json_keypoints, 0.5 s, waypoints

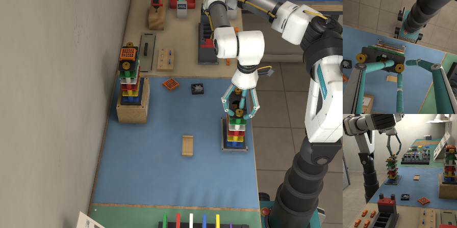R 269 -80 201, 0 0 -100, 28 96 0, 37, tips 0 -25 199, 22 13 199, -22 12 200. Base. Camera 435 868 1283, 5 -65 -76, -100 -4 -2
{"arm": {"points": [268.1, -80.8, 320.6, 260.6, -107.9, 200.5, 276.5, -52.9, 200.7], "thumb": [0.0, -25.0, 199.3], "index": [21.5, 12.9, 199.4], "middle": [-21.7, 12.4, 199.7]}, "base": [0.0, 0.0, 0.000]}

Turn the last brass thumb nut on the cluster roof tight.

{"arm": {"points": [269.4, -79.0, 319.7, 266.0, -101.7, 199.9, 272.0, -57.8, 199.6], "thumb": [0.0, -18.8, 199.4], "index": [15.8, 9.0, 199.2], "middle": [-14.9, 8.8, 199.1]}, "base": [0.1, 0.0, 0.000]}
